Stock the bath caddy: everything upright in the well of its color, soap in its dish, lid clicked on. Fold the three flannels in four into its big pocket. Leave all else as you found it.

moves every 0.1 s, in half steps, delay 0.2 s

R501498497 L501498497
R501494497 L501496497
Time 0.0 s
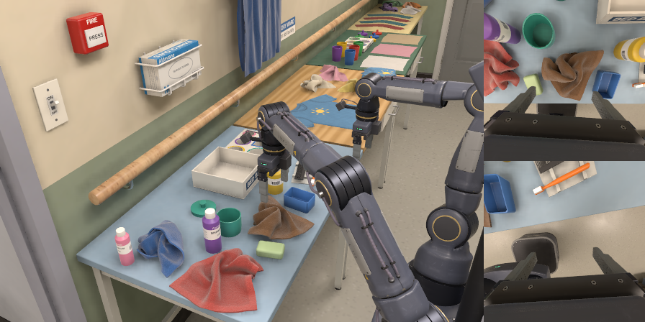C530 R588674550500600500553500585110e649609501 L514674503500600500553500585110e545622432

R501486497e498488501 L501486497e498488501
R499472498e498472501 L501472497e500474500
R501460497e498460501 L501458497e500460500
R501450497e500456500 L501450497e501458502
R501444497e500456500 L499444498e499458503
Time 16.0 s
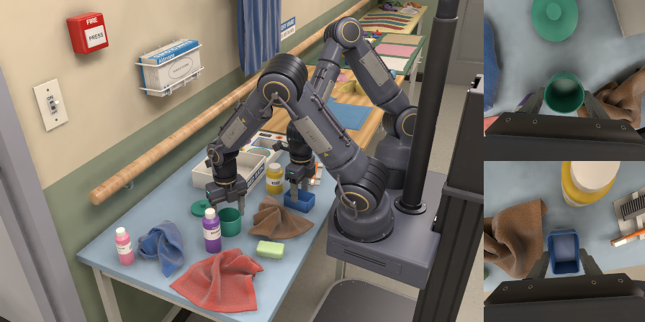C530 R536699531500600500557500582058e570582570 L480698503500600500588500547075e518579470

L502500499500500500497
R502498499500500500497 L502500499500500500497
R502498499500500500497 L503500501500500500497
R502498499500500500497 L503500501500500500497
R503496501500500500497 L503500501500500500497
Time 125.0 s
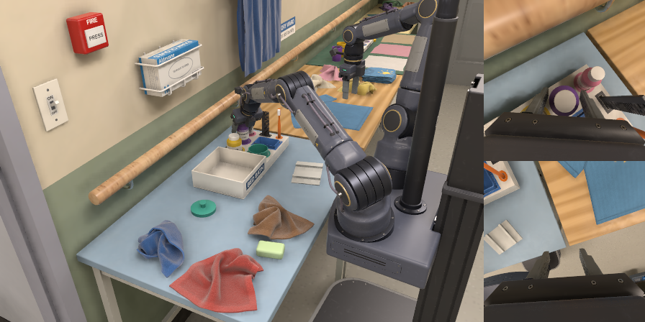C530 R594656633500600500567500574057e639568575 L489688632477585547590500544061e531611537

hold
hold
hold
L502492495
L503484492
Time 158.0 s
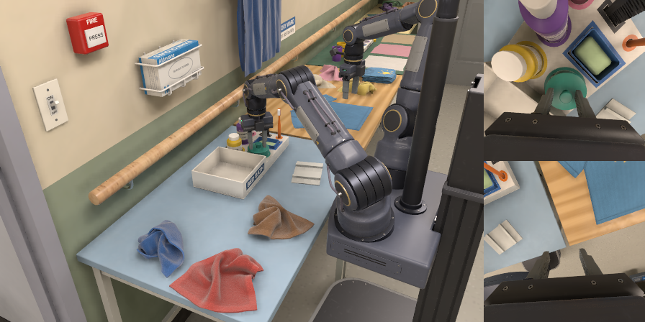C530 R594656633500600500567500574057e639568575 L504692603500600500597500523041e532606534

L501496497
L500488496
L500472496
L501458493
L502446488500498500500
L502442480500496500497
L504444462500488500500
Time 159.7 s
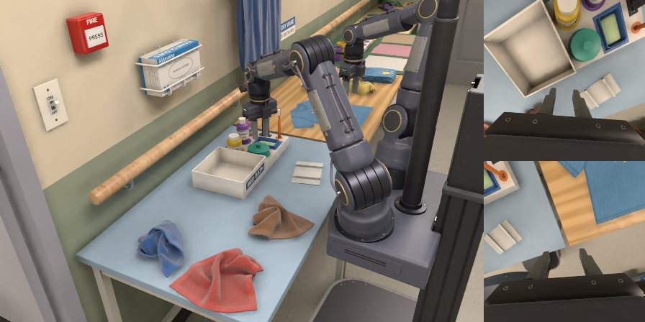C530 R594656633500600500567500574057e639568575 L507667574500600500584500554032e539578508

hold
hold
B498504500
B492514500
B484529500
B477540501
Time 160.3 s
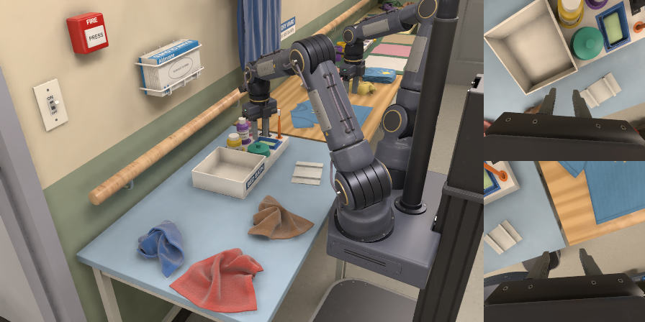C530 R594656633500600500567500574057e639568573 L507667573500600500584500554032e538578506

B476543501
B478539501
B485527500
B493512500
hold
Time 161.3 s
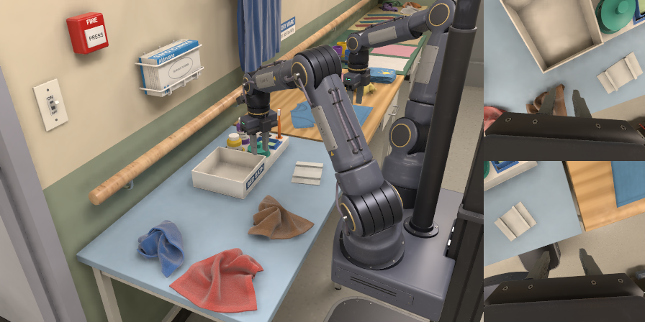C530 R593656609500600500567500574057e637568550 L505667548500600500584500554032e537578483

hold
L506504489500498500500
L515510479500496500500
L526516463500494500500
L535524449500492500497
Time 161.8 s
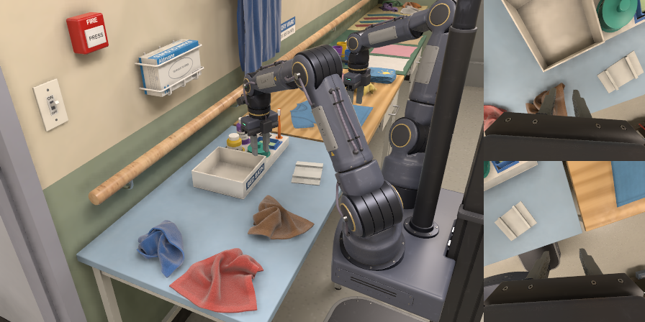C530 R593656608500600500567500574057e637568550 L507668546500600500583500555032e538577482

L543532437500490500500
L550538428500488500500
L554538422500486500500
L554538422500486500500
L554540422500486500500
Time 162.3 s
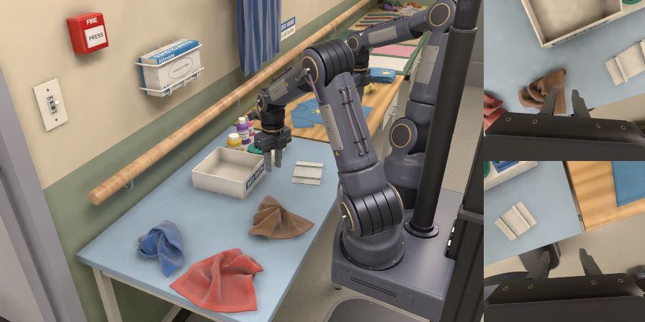C530 R593656608500600500567500574057e637568550 L518676531500600500578500563029e543572472

L553540424500486500500
L553542424500486500500
L549540430500488500500
L542542440500490500500
L534542451500494500500
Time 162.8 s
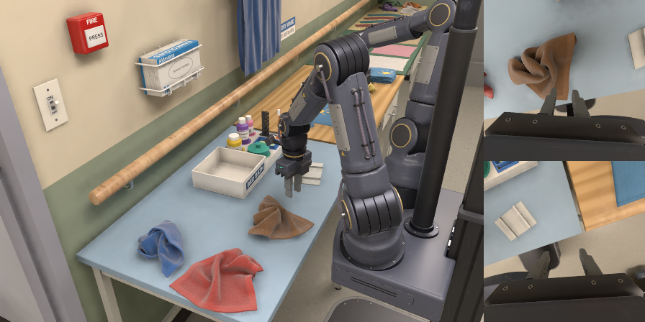C530 R593656608500600500567500574057e637568550 L531687511500600501569500572029e548568464

L525538466
L516532476499498498500
L508522488
L503514492
hold
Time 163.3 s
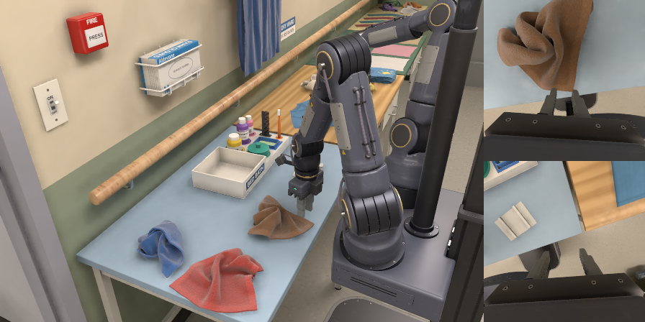C530 R593656608500600500567500574057e637568550 L537696503500600500567500574029e548569468

hold
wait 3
L502500499
hold
hold
hold
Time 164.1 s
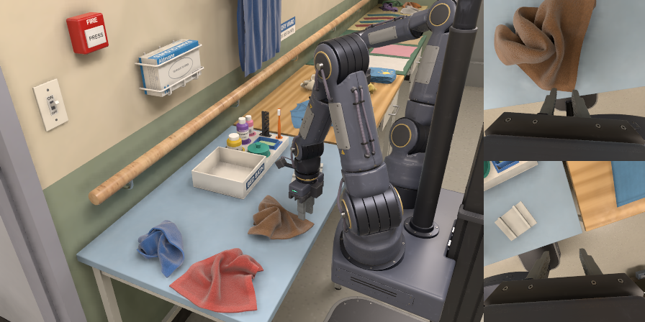C530 R593656608500600500567500574057e637568550 L537697503501600500567499574029e548569469

L500504500
L500508500
L501516497
L501524497501500502500
L502530499
L502530499
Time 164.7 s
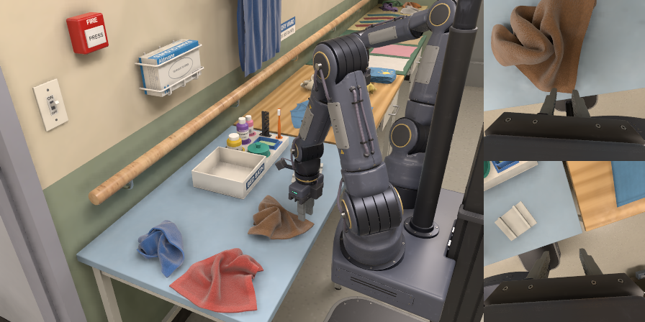C530 R593656608500600500567500574057e637568550 L537700503500600500567500574029e547571472

L502526499
L501524497
L501518497
L501510497
L501506497
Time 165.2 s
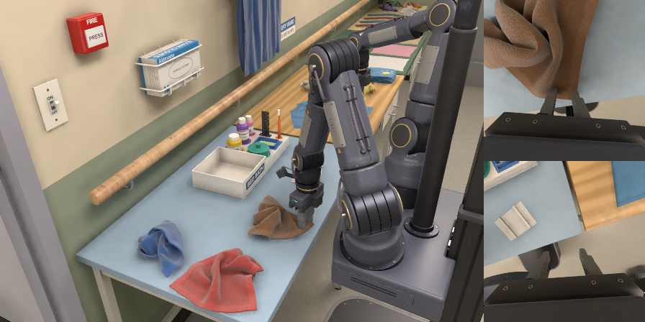C530 R593656608500600500567500574057e637568550 L537707504500600500567500574029e545574480

L501506497498500501500
hold
L501506497500500500500
hold
hold
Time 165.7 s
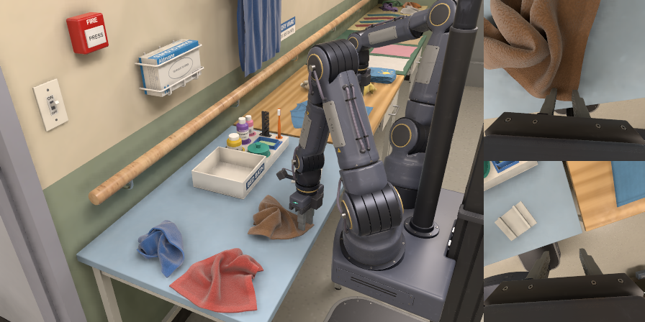C530 R593656608500600500567500574057e637568550 L537708504499600500567501574029e546575481

L501506497500500500495
hold
hold
hold
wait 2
L501506497499500498496
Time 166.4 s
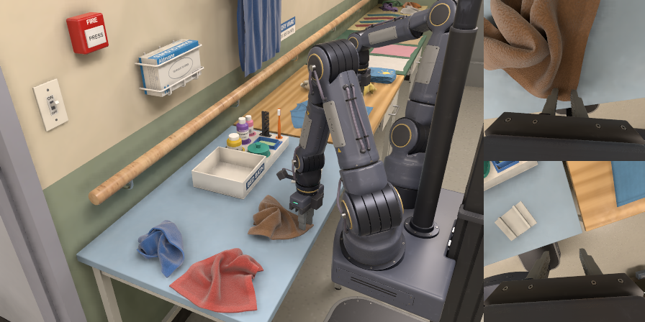C530 R593656608500600500567500574057e637568550 L538708504499600500567501574024e546574481

hold
L499506498500500500496
hold
L501506497500500500497
hold
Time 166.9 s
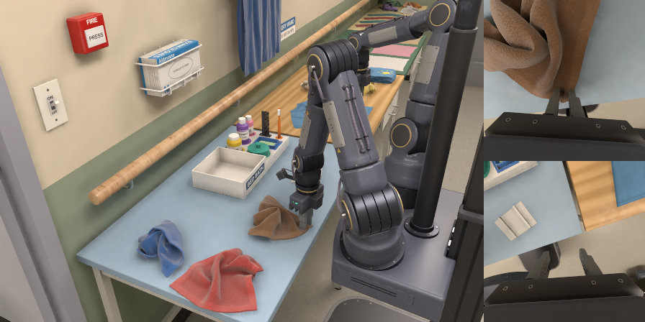C530 R593656608500600500567500574057e637568550 L538708504499600500567501575017e546575481

L501506497500500500497
hold
L501506497500500500497
hold
L501506497500500500497
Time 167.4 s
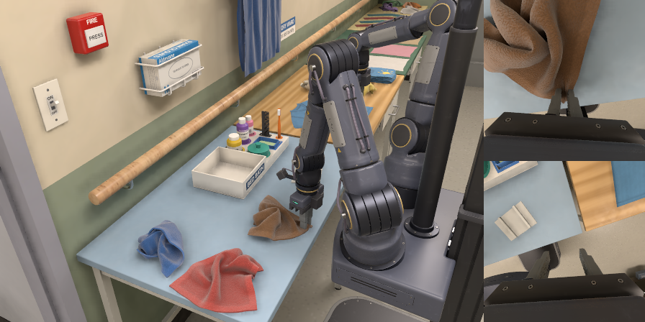C530 R593656608500600500567500574057e637568550 L538708504499600500567501575008e546575481

hold
hold
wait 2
L498506496499500498490
hold
hold
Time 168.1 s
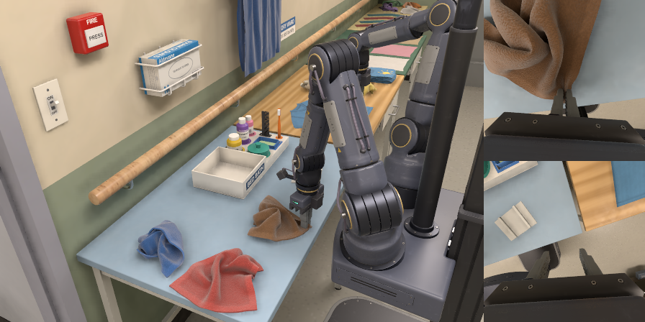C530 R593656608500600500567500574057e637568550 L538708504499600500567501575004e546575481

L501506497
hold
hold
L499502498
L499498498
L499490498
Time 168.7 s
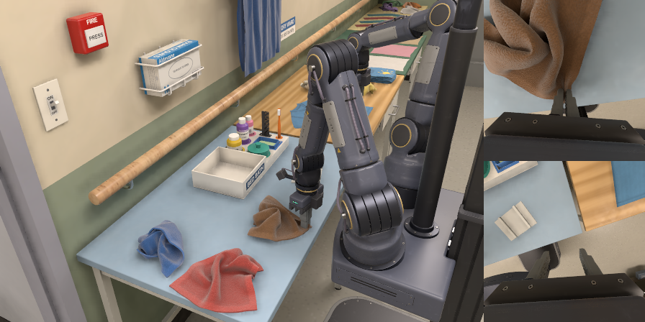C530 R593656608500600500567500574057e637568550 L538708504500600499566501575004e545575481

L499480498
L499472498
L497466499501502502500
L494462500501504502500
L489456500500508500500
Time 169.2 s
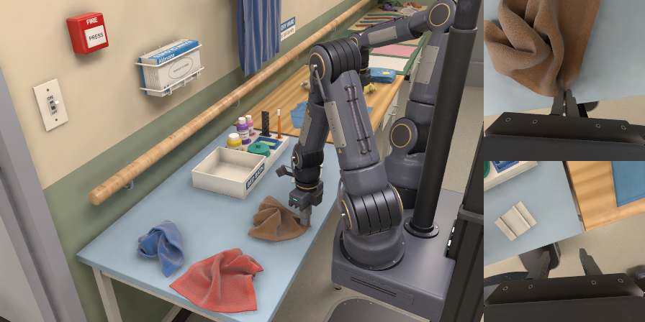C530 R593656608500600500567500574057e637568550 L537703504500600499567501575004e547572475

L483450501500514500500
L477446501500520500500
L472440505500524500500
L469436504500526500500
L467436505500526500500
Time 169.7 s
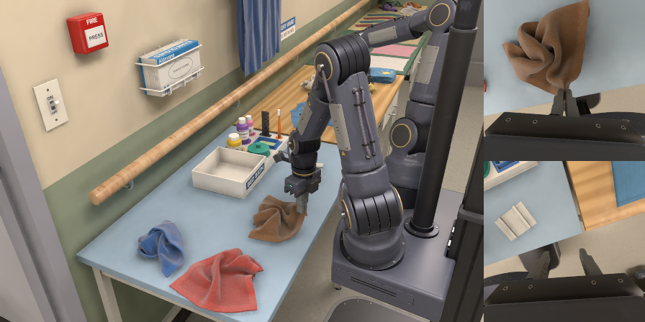C530 R593656608500600500567500574057e637568550 L533691505499600500575501567004e547567461

L467438505500526500500
L469438504500528500500
L471436503500528500500
L473434502500530500500
L475434502500532500500
